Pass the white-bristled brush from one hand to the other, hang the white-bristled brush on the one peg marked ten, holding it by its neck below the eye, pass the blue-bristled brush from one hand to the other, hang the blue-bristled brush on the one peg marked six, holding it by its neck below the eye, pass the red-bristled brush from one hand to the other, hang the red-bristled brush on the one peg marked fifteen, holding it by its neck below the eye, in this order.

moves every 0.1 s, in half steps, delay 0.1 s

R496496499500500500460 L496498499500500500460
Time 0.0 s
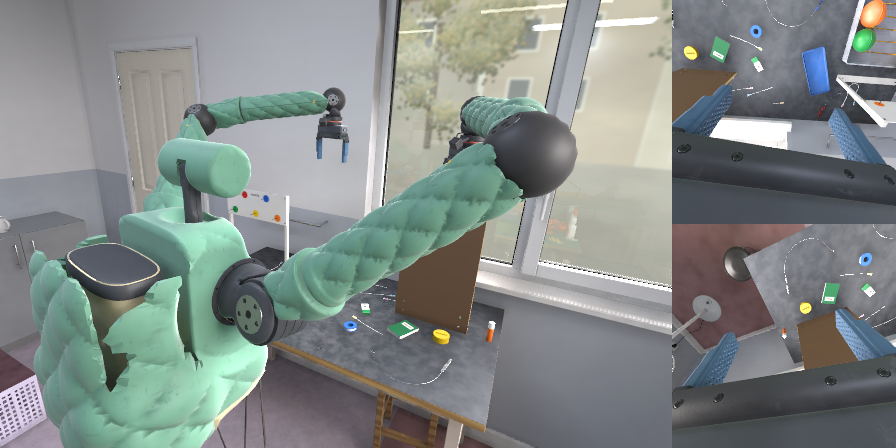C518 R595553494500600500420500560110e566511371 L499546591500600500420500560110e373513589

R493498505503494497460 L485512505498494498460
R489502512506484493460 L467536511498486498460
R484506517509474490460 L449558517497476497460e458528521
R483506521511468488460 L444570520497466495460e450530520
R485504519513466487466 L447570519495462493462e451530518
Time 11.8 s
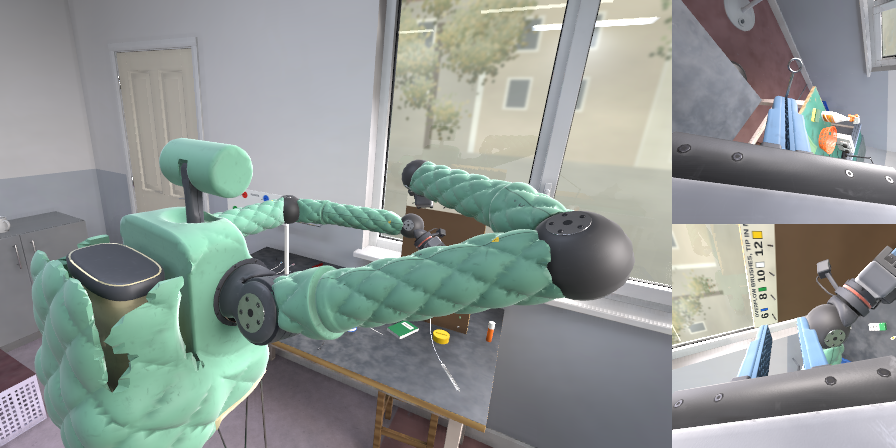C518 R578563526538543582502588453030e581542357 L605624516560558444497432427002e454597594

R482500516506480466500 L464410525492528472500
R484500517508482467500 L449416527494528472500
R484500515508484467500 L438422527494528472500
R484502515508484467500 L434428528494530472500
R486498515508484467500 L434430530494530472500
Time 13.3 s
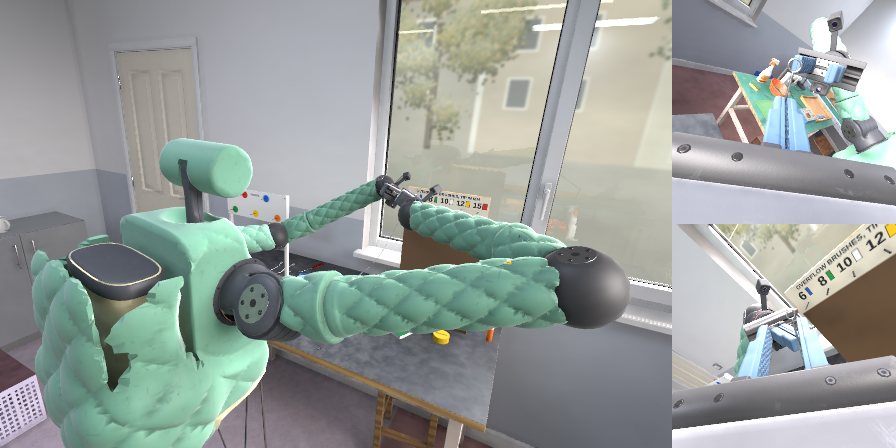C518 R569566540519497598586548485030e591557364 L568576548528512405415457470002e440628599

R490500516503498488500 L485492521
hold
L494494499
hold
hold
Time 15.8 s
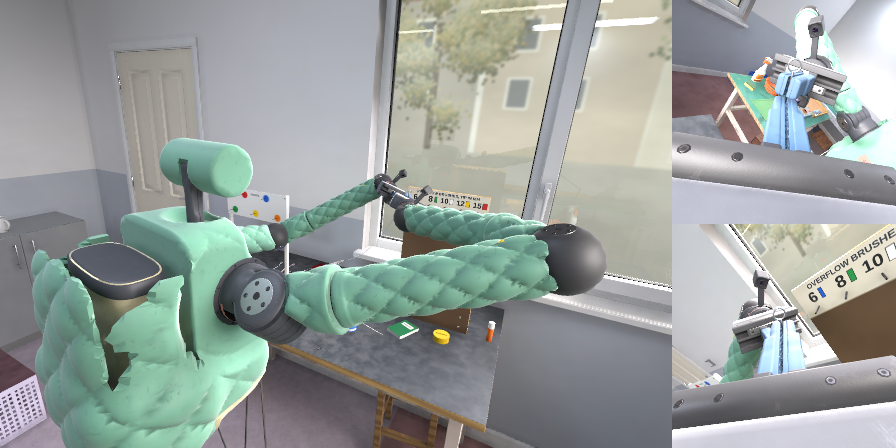C518 R568569555516493598590541488001e595553382 L565575553524510403412460474002e440628599

hold
hold
hold
hold
hold
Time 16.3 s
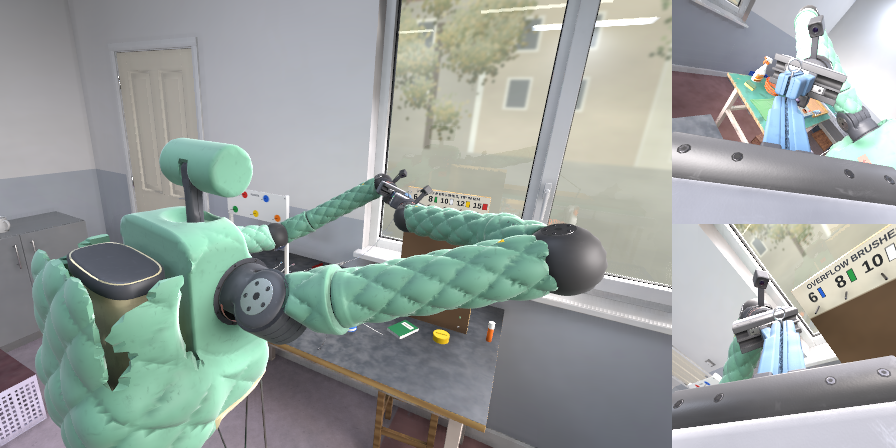C518 R568569555516493598591541488001e595553382 L565575553524510403412460474002e440628599

L496498499500500500519
hold
hold
hold
hold
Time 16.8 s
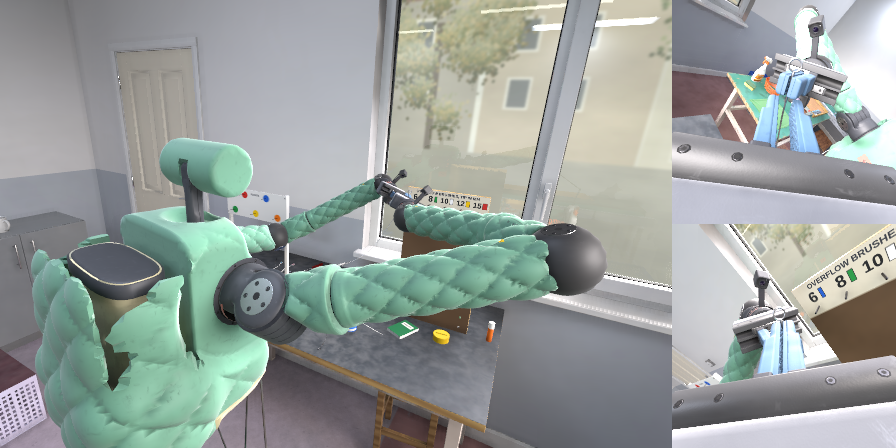C518 R568569555516493598591541488001e595553382 L565575553524510403412460474021e440628599

L496496499
L495496505
L489492530
R498498500 L480490559
R504502499499502494500 L476488579
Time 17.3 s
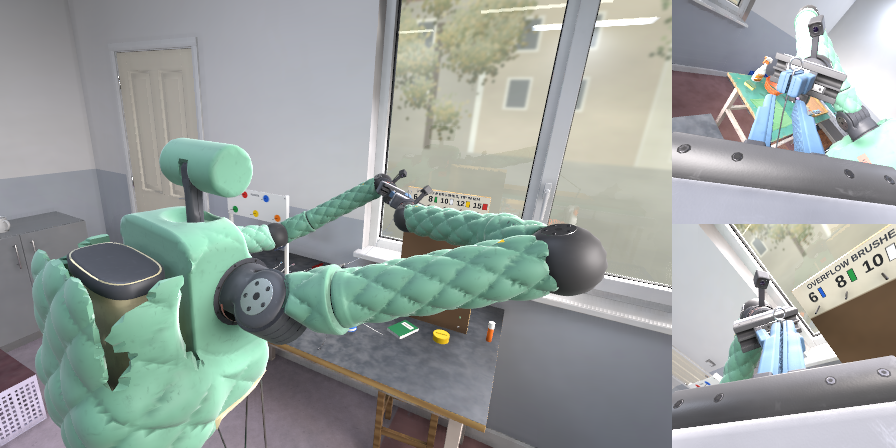C518 R568569555516493598590541488001e595553382 L565575556524510403412460474021e439628600

R511506496497506485500 L474488586
R520510492497510477500 L474488588
R523514491496512470500 L474488586
R527516492497514467500 L476488579
R527514492497514467500e505504515 L479488567
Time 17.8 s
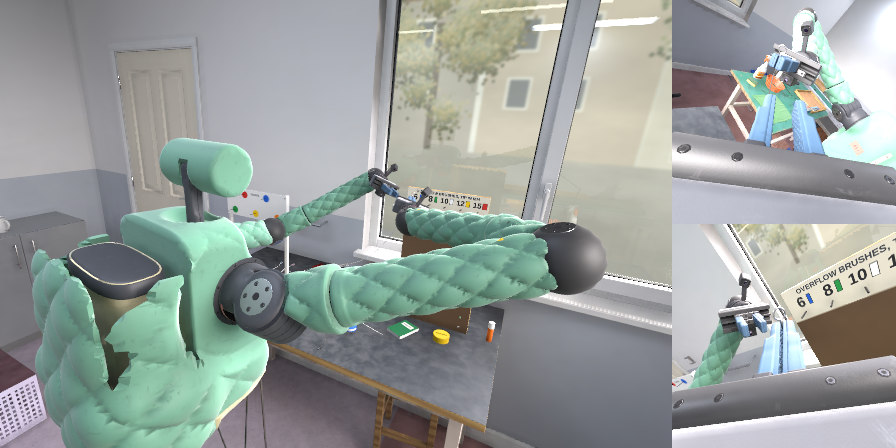C518 R572572554521492597595527482001e594552381 L559573578524510403412460474021e435623603

R528516492495514466500 L481492555
R528516492495514466500 L486494542
R526512494495514466500 L491494521
R527512492495514466500
R528512492495514466500 L494496499
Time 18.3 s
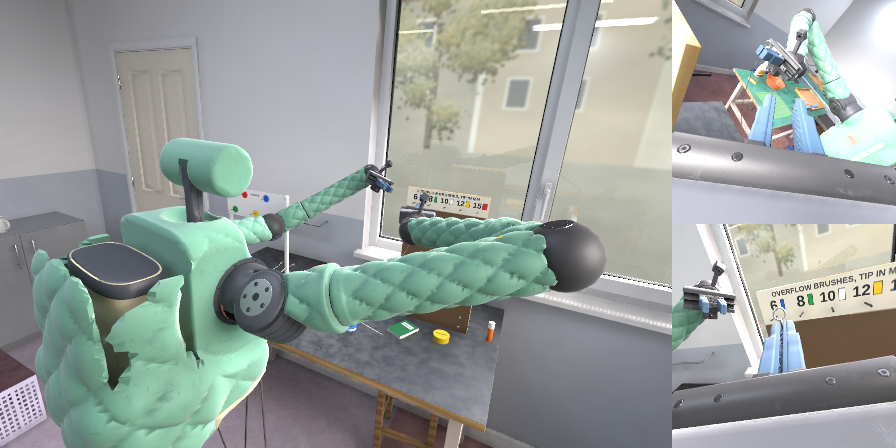C518 R580577553530487595595496470001e594551382 L556571591524510403412460474021e434619604

R530512493496516464500
R530510495498516465500
R530510495498514465500
R530508495495514466500e505500524
R530506496495514468500e506504526
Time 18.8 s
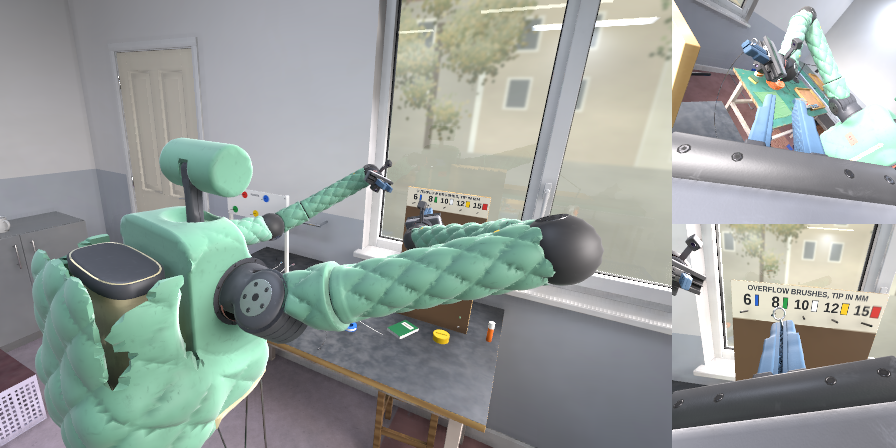C518 R589581551537480591585467458001e594550384 L556571591524510403412460474021e434619604

R533506501498512475500e508504528
R537510506498508481500e507502532
R535508516
R524504520
R511500513
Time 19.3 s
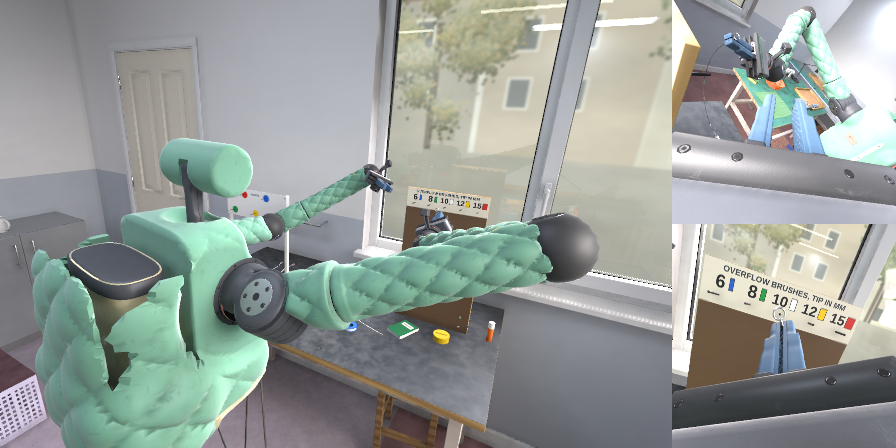C518 R599584552540475588572449453001e595550387 L556571591524510403412460474021e434619604

hold
hold
hold
R496496499
hold
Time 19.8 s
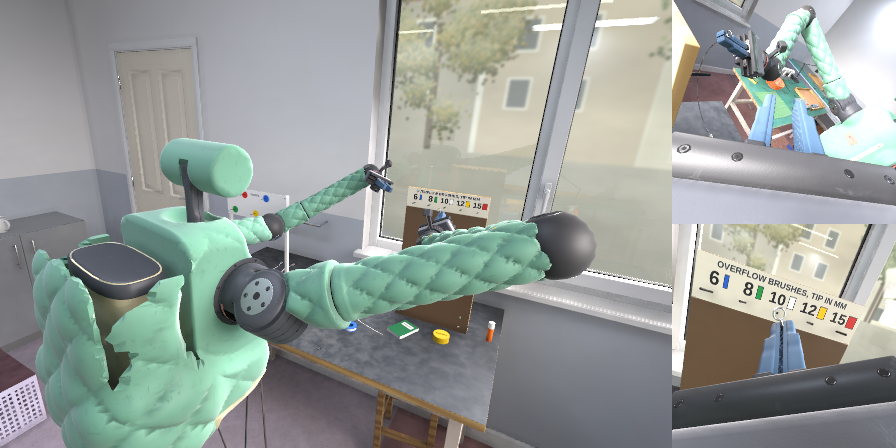C518 R600584554540475588572450453001e595550389 L556571591524510403412460474021e434619604

hold
hold
hold
hold
hold
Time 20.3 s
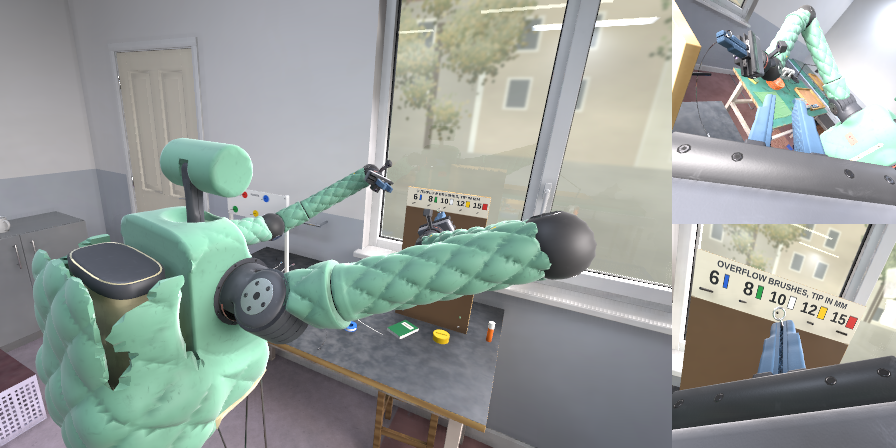C518 R601585554540475588572450453001e595550389 L556571591524510403412460474021e434619604

hold
hold
hold
hold
hold
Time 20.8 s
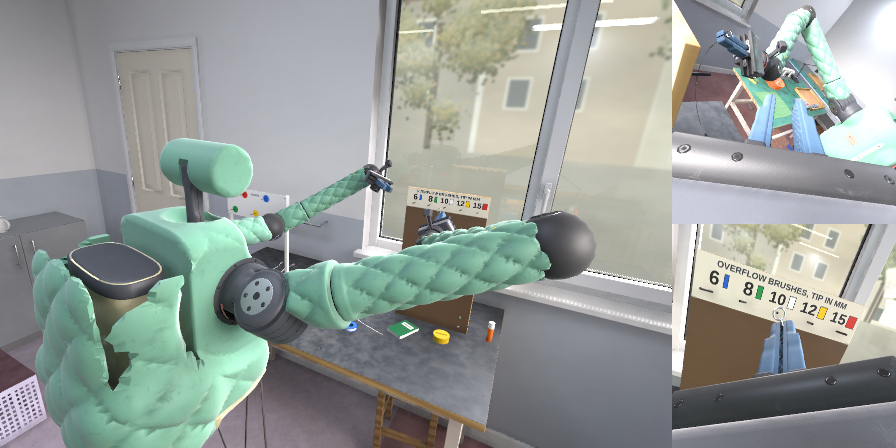C518 R601584554540475588572450453001e595550389 L556571591524510403412460474021e434619604

hold
hold
hold
hold
hold
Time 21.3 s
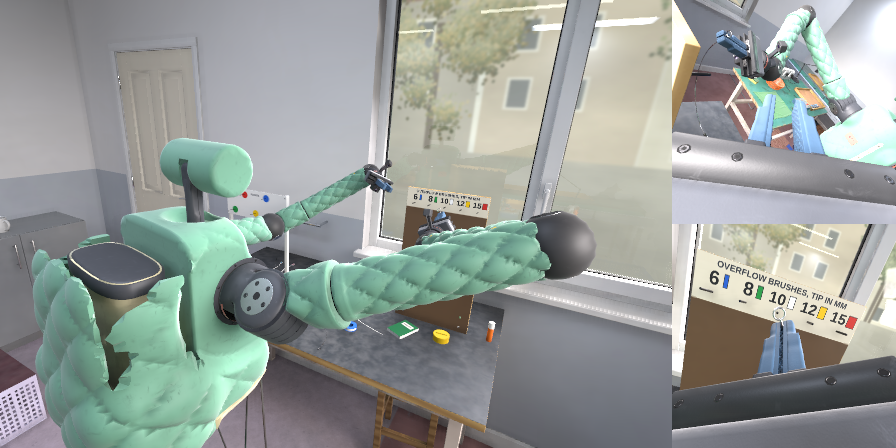C518 R601584554540475588572450453001e595550389 L556571591524510403412460474021e434619604

hold
hold
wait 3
R509500525500500498500
R521504550
R527506563
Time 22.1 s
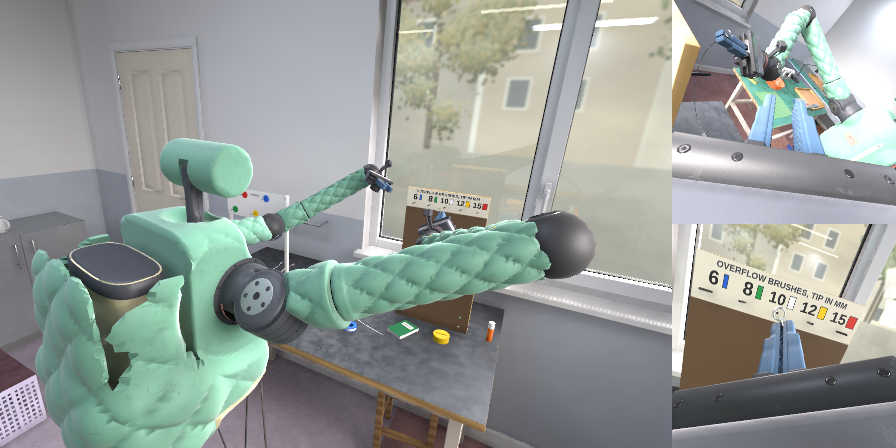C518 R601585556540475588572449453001e595549391 L556571591524510403412460474021e434619604

R526506559
R520504546
R512500527
R504498511
R500496502
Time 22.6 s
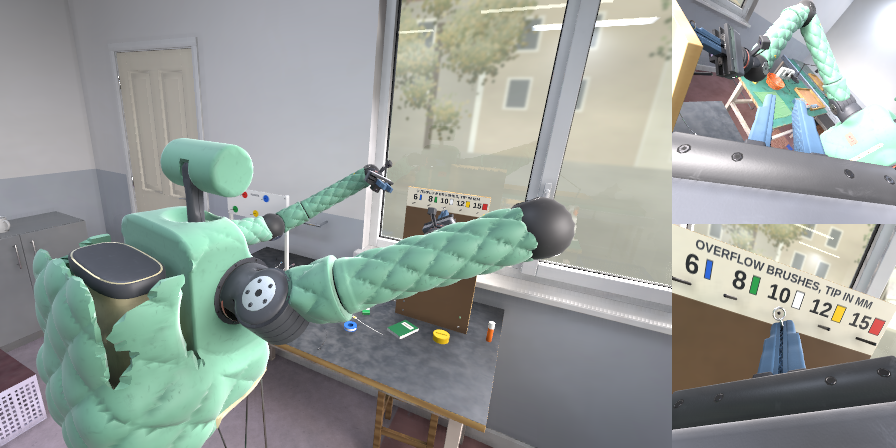C518 R608587569540474588572449453001e596547405 L556571591524510403412459474021e434619604

hold
hold
hold
hold
hold
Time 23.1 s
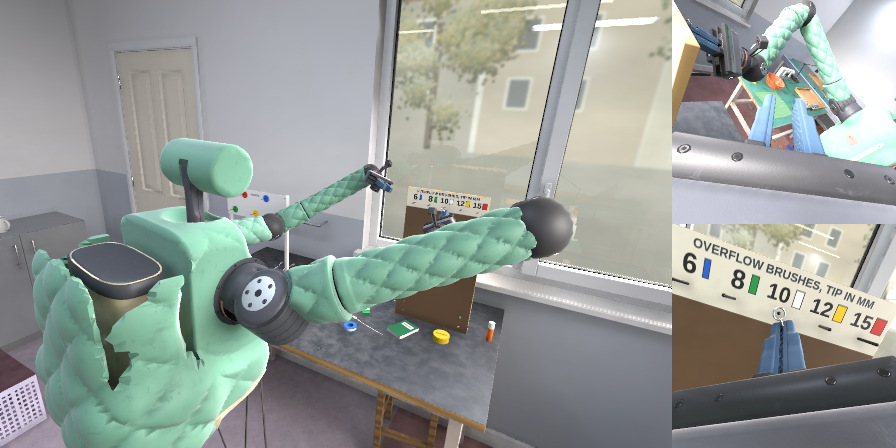C518 R609587570540474588572449453001e596547406 L556571591524510403412460474021e434619604

hold
hold
hold
R497496503
R500498508e507514524
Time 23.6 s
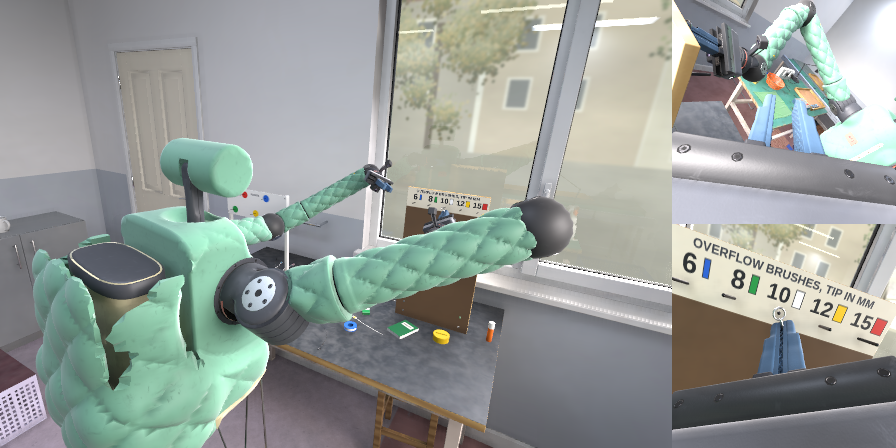C518 R609587570540474588572449453001e596547406 L556571591524510403412460474021e434619604

R501498513e506514528
R503500513e505510532
R504498517
R506498520
R507500522
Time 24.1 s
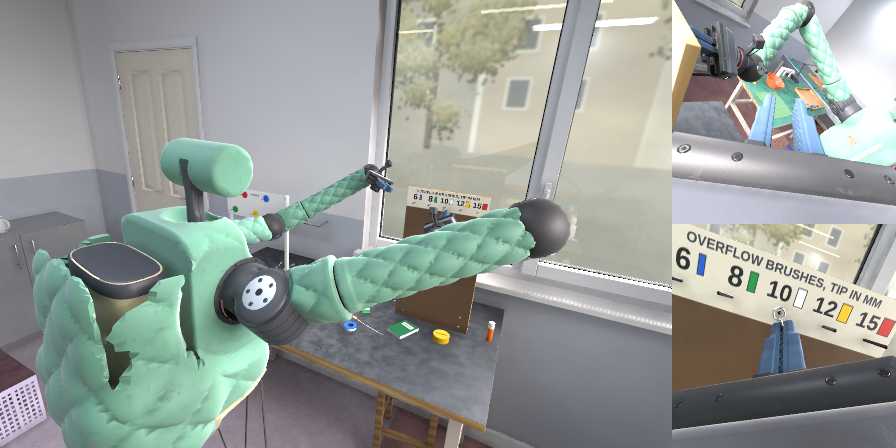C518 R610587573540474588572449453001e596548409 L556571591524510403412460474021e434619604

R506500520
R503500513
R501500506
hold
hold
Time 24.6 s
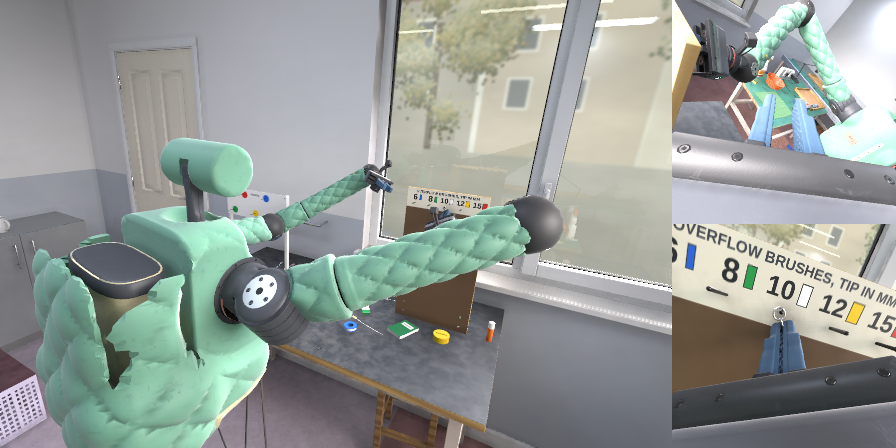C518 R613588578540474588572449453001e596548413 L556571591524510403412460474021e434619604

hold
hold
hold
hold
R496496499500498498523
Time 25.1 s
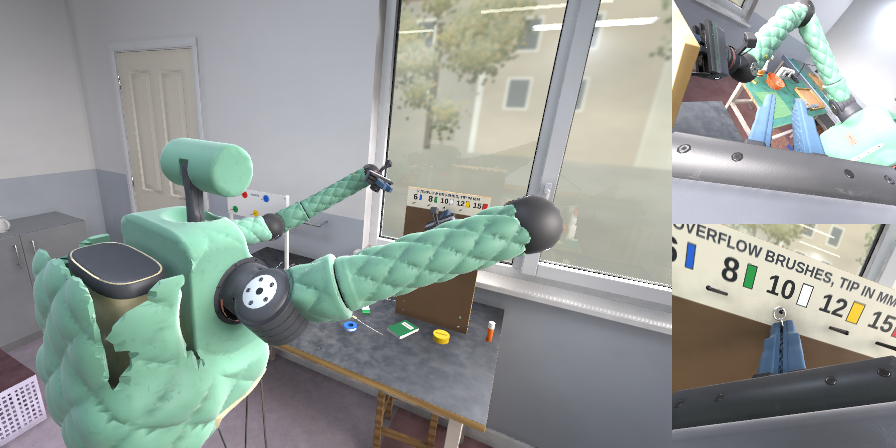C518 R613588578540474588572449453001e596548413 L556571591524510403412460474021e434619604

hold
R497496497500500500500
hold
R495496497
R484494480
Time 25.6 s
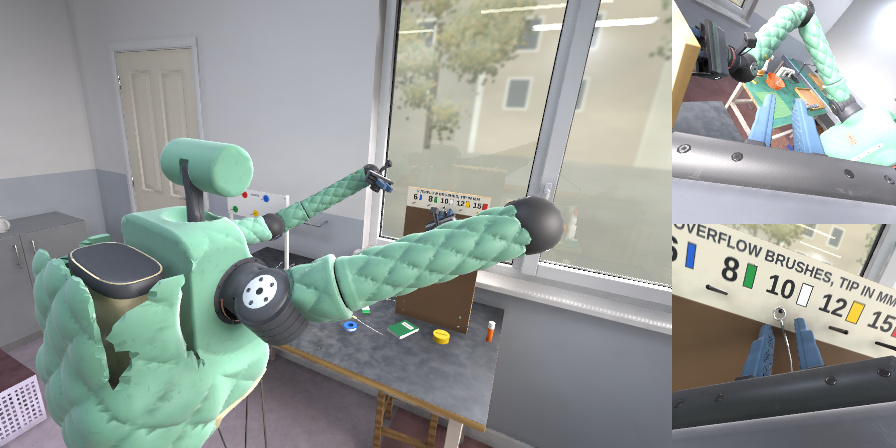C518 R613588577539474588572449453024e596548413 L556571591524510403412460474021e434619604

R473490455
R464484434
R458480425
R460484431
R467488445e503516462
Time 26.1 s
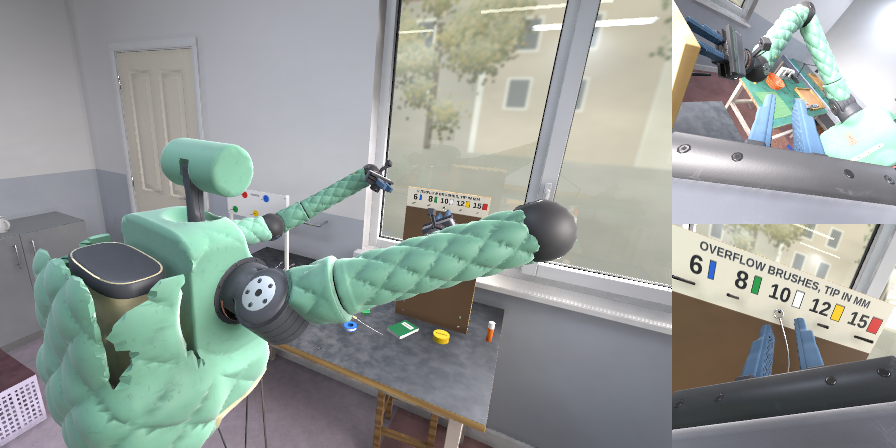C518 R606587565539474588572449453024e596548401 L556571591524510403412460474021e434619604

R480492469
R492496490
hold
hold
hold
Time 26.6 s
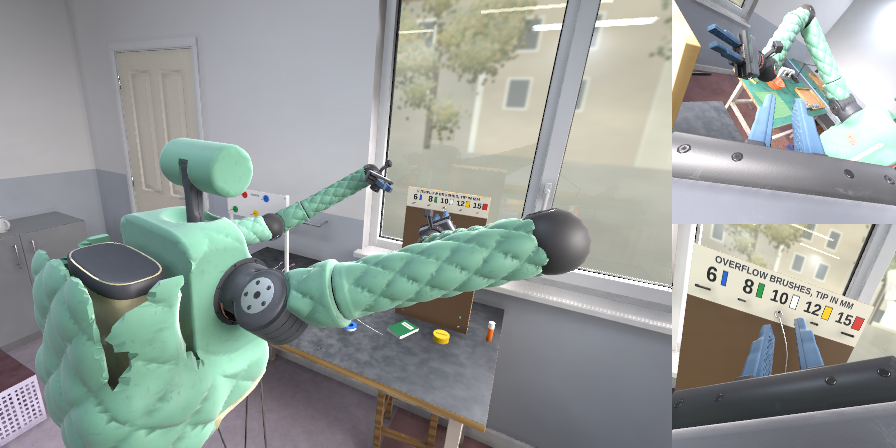C518 R602586558539474588572449453024e596549393 L556571591524510403412460474021e434619604

hold
R495494495
R495494495
R497494497
hold
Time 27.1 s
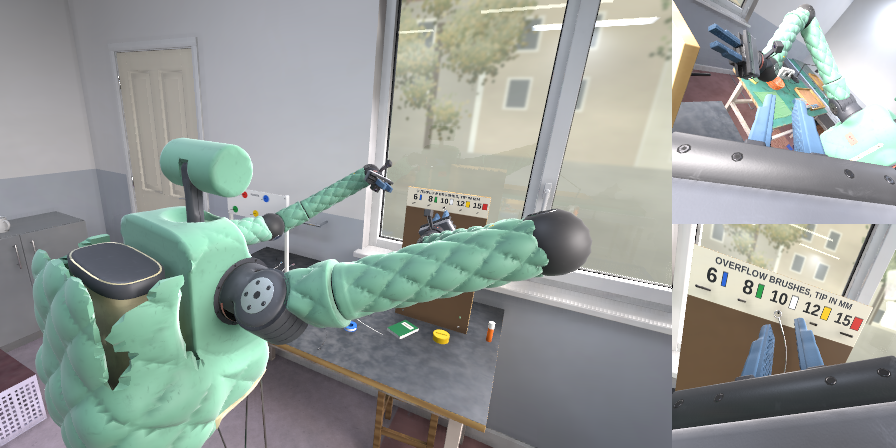C518 R602585557539474588572449453024e596550392 L556571591524510403412460474021e434619604

hold
hold
hold
L488520479507502497500
R496496499 L481546457515506495500
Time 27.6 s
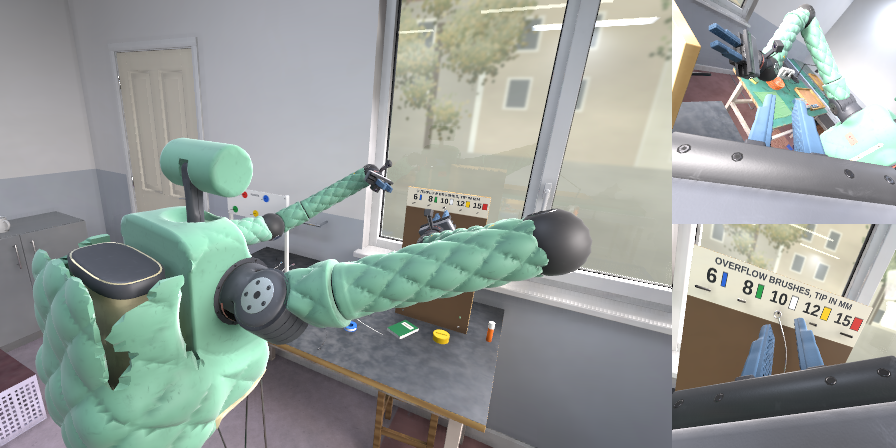C518 R602585557539474588572449453024e596550392 L556571591524510403412460474021e434619604

L473570440524508493500e485524505
L468576435531512491500
L464582432535514490500
L464582432535514490500
L462584434535514490500
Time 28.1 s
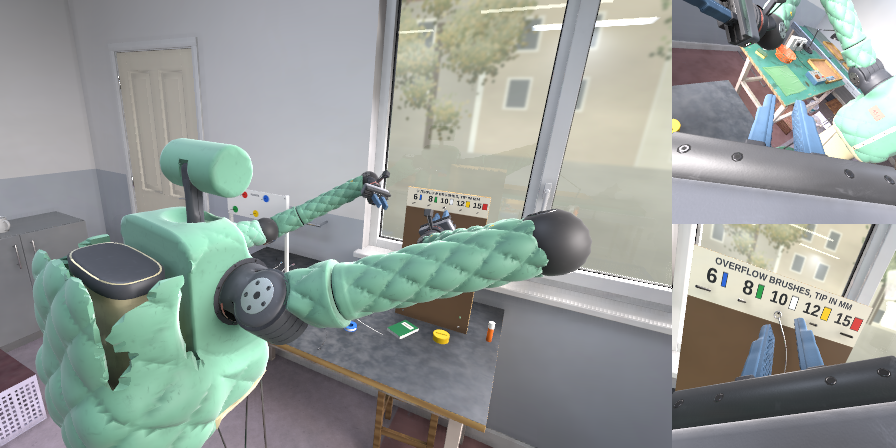C518 R602585558539474588572449453024e596550392 L550589577518529406408471474021e427626606

L459584437535516490500
L456584441533516489500
L451586444533516489500
L444584450533516489500
L439584451535518490500
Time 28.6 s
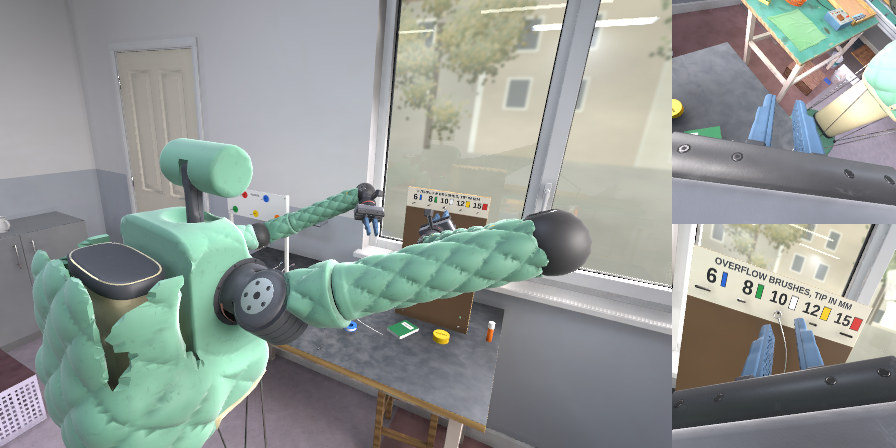C518 R602585557539474588572449453024e596550393 L540611561510555417403488480021e418632608

L436584457533518491500
L436582457533520491500
L435580461533518491500
L435580461533518491500
L433580462532520493500
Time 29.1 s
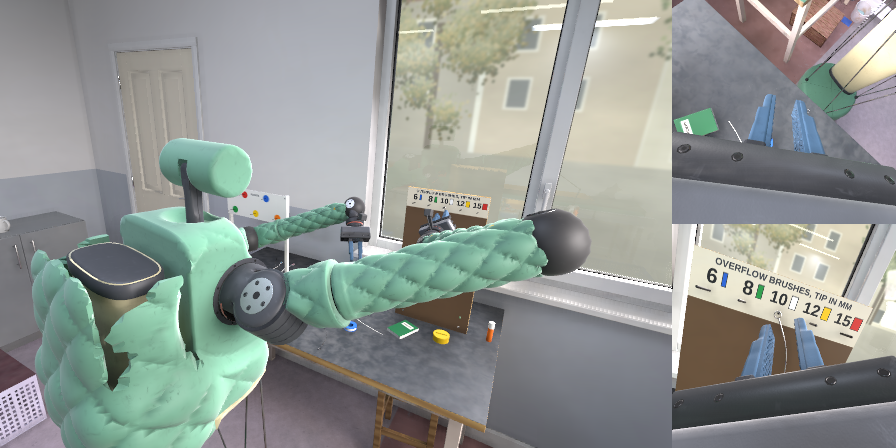C518 R602585557539474588572449453024e596550393 L524634549504577436400501495021e407637610

L432580464532520493500
L438582467532520493500e469510503
L439588470532520493500
L450594476532520495500
L459600482532520495500
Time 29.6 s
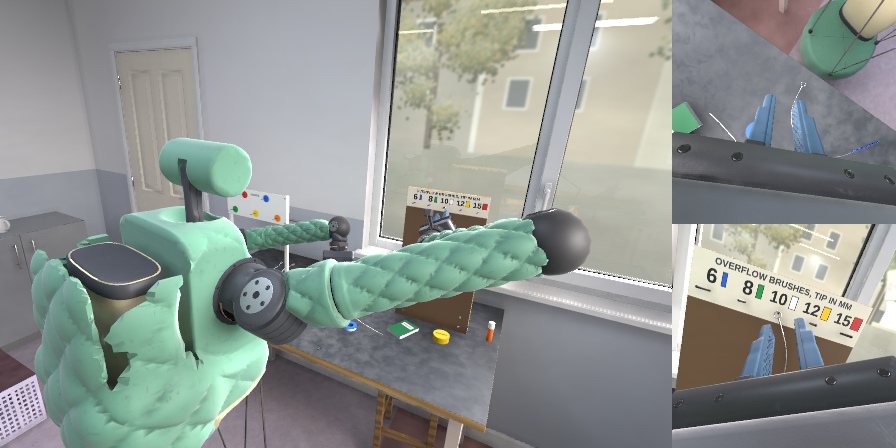C518 R602585557539474588572449453024e596550393 L508656540501592461401507513021e397640611

L469604491534520495500
L476606497533520497500
L484600498531518497500
L488592499527516498500
L492578500521512499500
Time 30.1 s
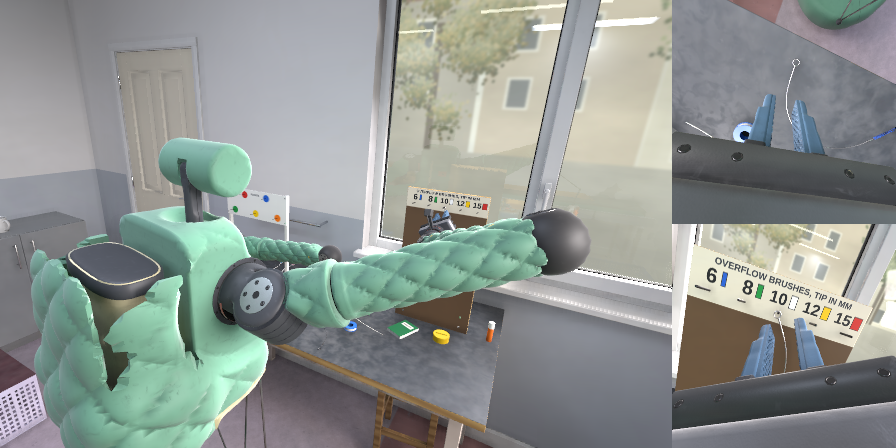C518 R602585557539474588572449453024e596550393 L501684538500599489405503532021e395646610

L495556503515508499500
L498530502
L498508500502502498500
hold
hold
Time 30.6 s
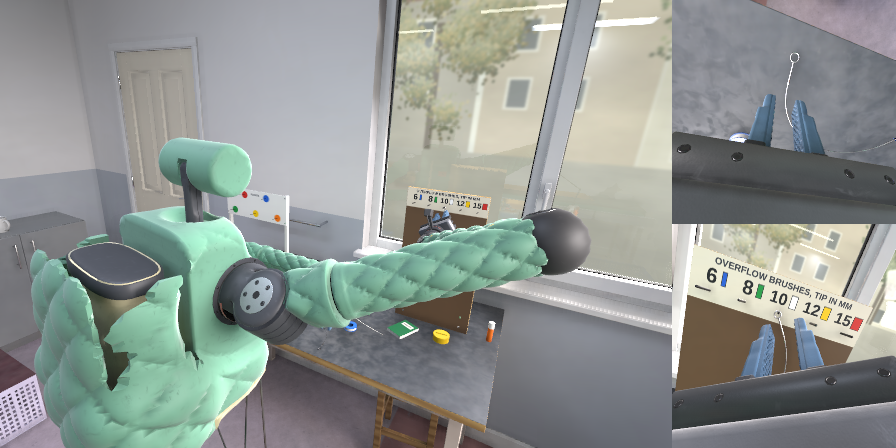C518 R602585558539474588572449453024e596550393 L500697538500600500408500539021e396649608

L495522505500498500497
L494548509
L492562508
L494558507
L495548503
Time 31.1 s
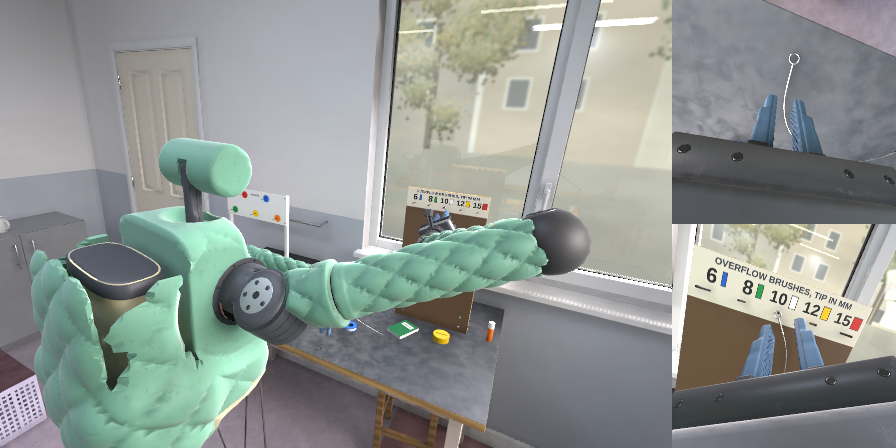C518 R602585557539474588572449453024e596550393 L500705539500600500407500538018e394652607

L498534500
L498516500
L498506500
hold
hold
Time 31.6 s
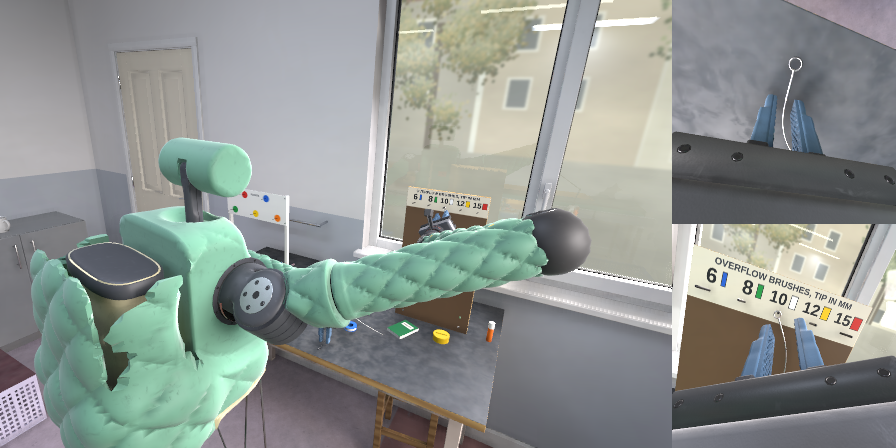C518 R602585557539474588572449453024e596550393 L499713540500600500407500538018e392656606

hold
L498500502
L498504502
L498508500
L496508499
L498498500
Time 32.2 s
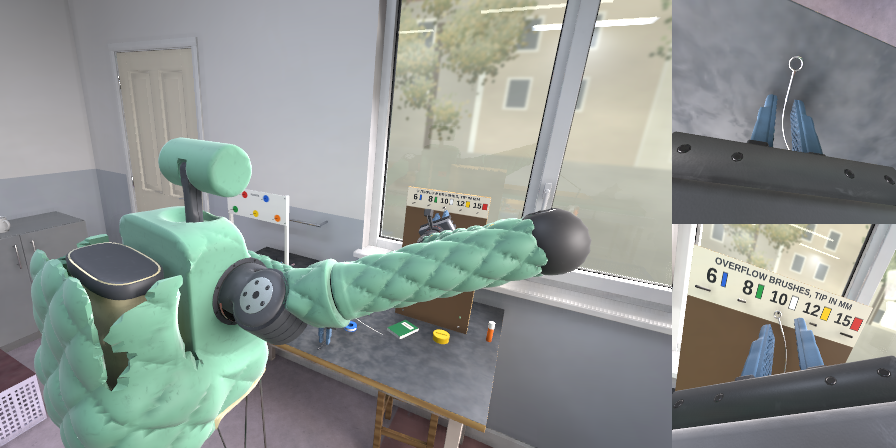C518 R602585557539474588572449453024e596550393 L499714540500600500407500538017e392656606

hold
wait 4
L496498499500500500483
hold
hold
hold
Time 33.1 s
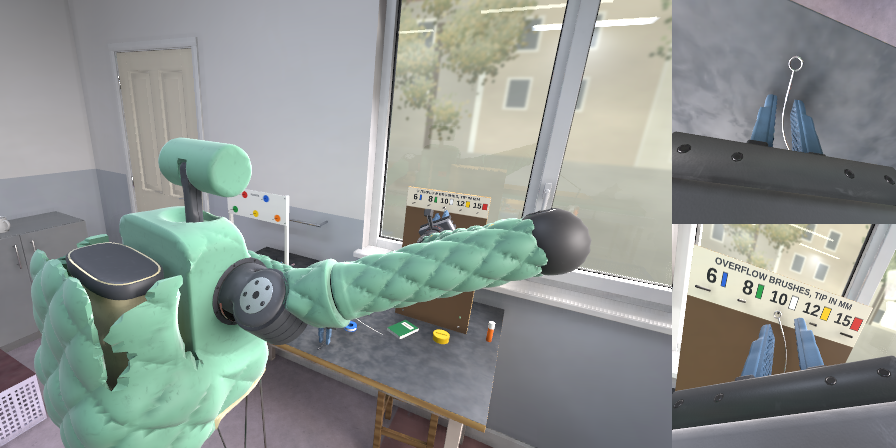C518 R602585557539474588572449453024e596550393 L499714540500600500407500538011e392656606

L498496500
L498480500
L496458499
L492430500498500498500
L489408504496500499500
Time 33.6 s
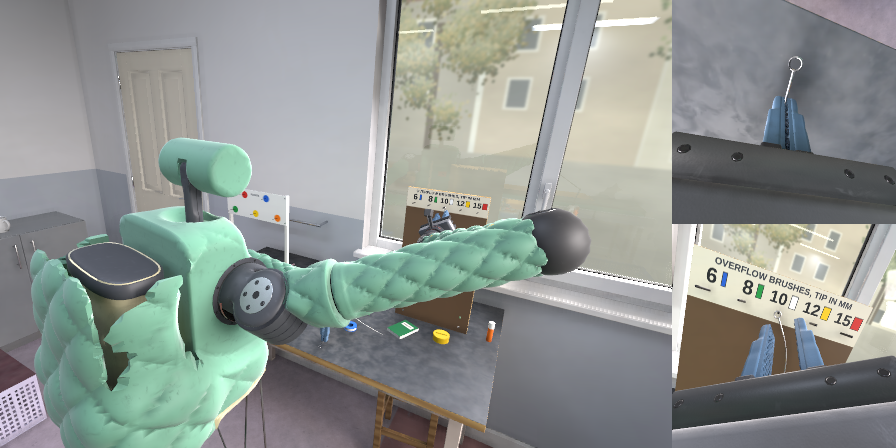C518 R602585558539474588572449453024e596550393 L499711540500600500407500538002e392654607

L483396504490500498500
L476394505486500499500
L468394507482500498500
L463394510478502497500
L456398513474502496500
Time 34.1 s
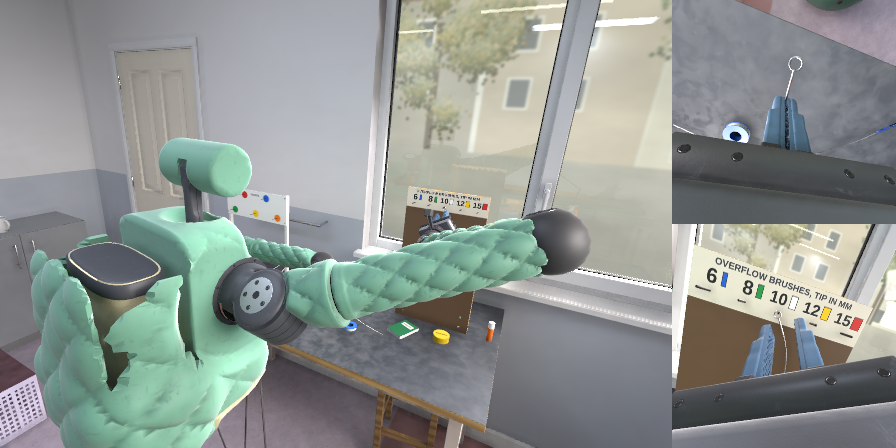C518 R602585557539474588572449453024e596550393 L495685541502600491407505538002e387644612

L449400515472502498500
L445406516472502498500
L440406519472502496500
L434410522472500496500
L429414525472500498500
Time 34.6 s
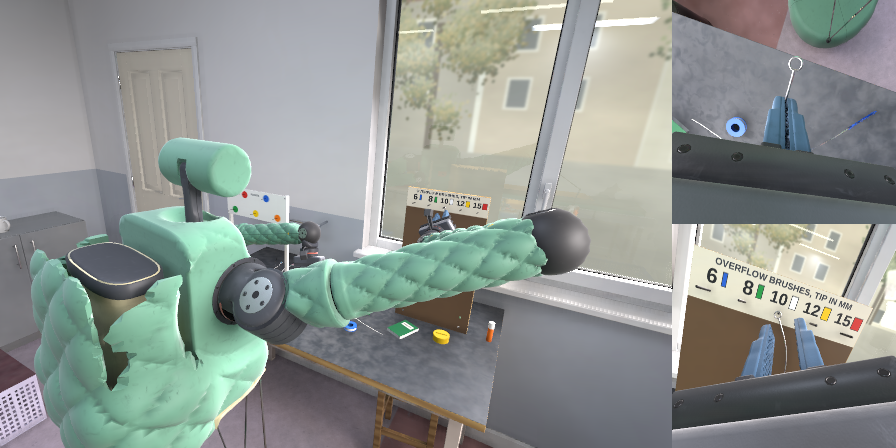C518 R602585558539474588572449453024e596550393 L482660545505594468409517537002e368636615

L424416526472502498500
L424422526472502498500
L426420528472502498500
L432416530472502496500
L445410533472502496500e441474489
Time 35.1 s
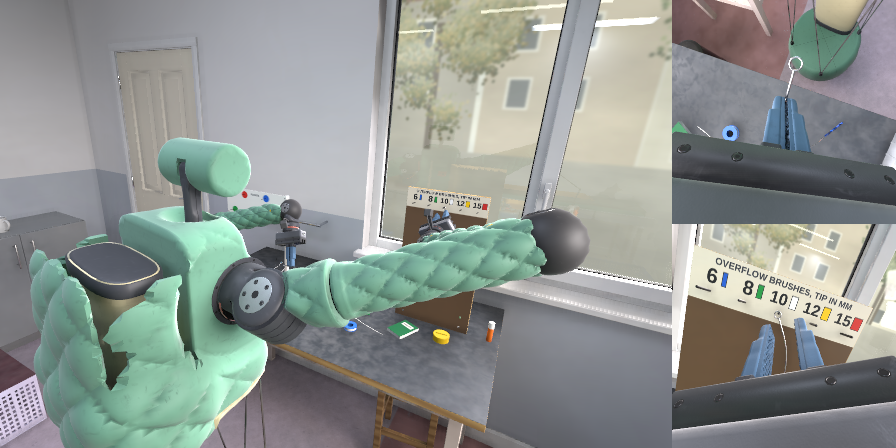C518 R602585557539474588572449453024e596550393 L463639552507584446410528532002e343629613

R496496499500500500506 L462404532472502498500e468478495
R484496498500498500500 L500402529472502498500e513488507
R466498496498494500500 L538410523472502498500e558500517
R449498497498490500500 L573424513472502498500e593512523
R435496496498488500500 L596442503470502497500e612522521
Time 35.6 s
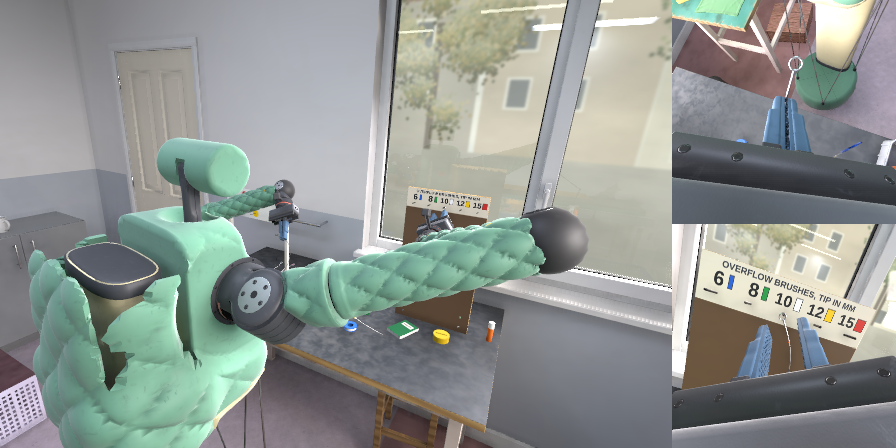C518 R598585557538475589573449455030e596549393 L459615560509568427411538525002e338624612

R427496496498486500500 L608458496472502496500e621528517
R421492494498484500500 L610466494472500496500e621530511
R421494494498482500500 L606472495472500496500e618532504
R419492494498482500500 L609472500472500496500e615532499
R421494494498484500500 L607474506472500496500
